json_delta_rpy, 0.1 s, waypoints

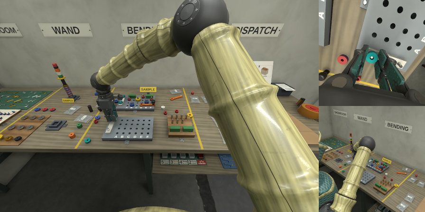R 630 353 843, 1 0 -100, -99 -17 -1, 26. Base. Head 7 37. Camera 136 10 1322, 79 10 -60, 12 -99 0

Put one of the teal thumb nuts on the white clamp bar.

{"arm": {"position": {"x": -0.5, "y": -0.9, "z": -2.1}, "rotation": {"roll": 0.0, "pitch": 0.0, "yaw": 11.6}, "grip": 0.32}}
